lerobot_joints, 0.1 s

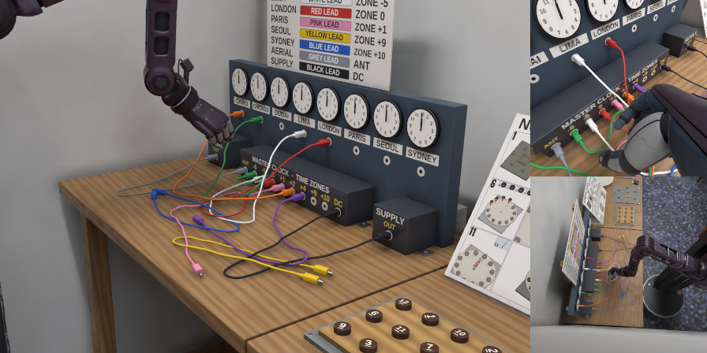R joints 0 118 -78 119 15 -46 -128, 161 -610 148, 56 -37 -74, -72 -65 -22, 17, tips 12 19 105, 12 60 105, 6 37 62, -8 34 55, -18 33 50. Torso joints 721. Base. Camera -1140 -176 492, 88 -37 -31, -39 -92 0
{"j1.pos": 0.3, "j2.pos": 117.6, "j3.pos": -78.0, "j4.pos": 118.5, "j5.pos": 15.1, "j6.pos": -46.2, "j7.pos": -127.7, "grip.pos": 20, "thumb_x.pos": 12.1, "thumb_y.pos": 19.4, "thumb_z.pos": 104.5, "index_x.pos": 12.4, "index_y.pos": 60.0, "index_z.pos": 105.1, "middle_x.pos": 5.6, "middle_y.pos": 37.0, "middle_z.pos": 61.9, "ring_x.pos": -8.3, "ring_y.pos": 33.9, "ring_z.pos": 55.4, "little_x.pos": -18.0, "little_y.pos": 32.9, "little_z.pos": 50.0, "t1.pos": 721.3, "forward.pos": 0.0, "left.pos": 0.0, "turn_left.pos": 0.0}

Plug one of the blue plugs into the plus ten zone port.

{"j1.pos": 3.3, "j2.pos": 115.4, "j3.pos": -84.2, "j4.pos": 120.9, "j5.pos": -2.5, "j6.pos": -49.3, "j7.pos": -127.7, "grip.pos": 21, "thumb_x.pos": 12.0, "thumb_y.pos": 19.2, "thumb_z.pos": 104.5, "index_x.pos": 12.5, "index_y.pos": 60.5, "index_z.pos": 105.4, "middle_x.pos": 5.6, "middle_y.pos": 37.2, "middle_z.pos": 61.3, "ring_x.pos": -8.4, "ring_y.pos": 33.5, "ring_z.pos": 54.9, "little_x.pos": -17.4, "little_y.pos": 33.0, "little_z.pos": 49.4, "t1.pos": 721.3, "forward.pos": 0.0, "left.pos": 0.1, "turn_left.pos": 0.0}
